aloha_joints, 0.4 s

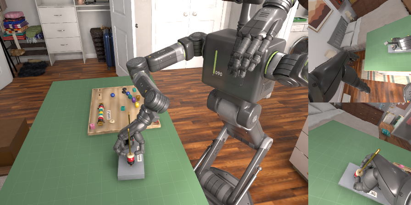R joints 76 19 -84 90 35 -85 112, 574 -30 67, 17 26 -95, 82 -57 0, 17, tips 17 24 107, 17 69 108, 6 44 65, -10 42 58, -22 41 52. L joints 132 53 -76 112 98 -105 60, 363 219 438, 0 0 -100, -100 0 0, 96, tips 15 12 123, 21 -106 124, 4 -106 125, -13 -107 122, -28 -104 102. Torso joints 314. Base. Camera 887 484 643, -55 -66 -51, -77 64 0
[2.301, 0.932, -1.329, 1.956, 1.717, -1.827, 1.047, 1.00, 0.015, 0.012, 0.123, 0.021, -0.106, 0.124, 0.004, -0.106, 0.125, -0.013, -0.107, 0.122, -0.028, -0.104, 0.102, 1.329, 0.332, -1.472, 1.564, 0.617, -1.484, 1.956, 0.18, 0.017, 0.024, 0.107, 0.017, 0.069, 0.108, 0.006, 0.044, 0.065, -0.010, 0.042, 0.058, -0.022, 0.041, 0.052, 0.314, 0.000, 0.000, 0.000]

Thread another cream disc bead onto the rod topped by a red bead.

[2.301, 0.933, -1.329, 1.955, 1.717, -1.827, 1.046, 1.00, 0.015, 0.012, 0.123, 0.021, -0.106, 0.124, 0.004, -0.106, 0.125, -0.013, -0.107, 0.122, -0.028, -0.104, 0.102, 1.446, 0.367, -1.411, 1.640, 0.735, -1.588, 1.914, 0.24, 0.016, 0.020, 0.107, 0.017, 0.073, 0.108, 0.006, 0.044, 0.073, -0.010, 0.041, 0.062, -0.021, 0.039, 0.058, 0.313, 0.000, 0.000, 0.000]
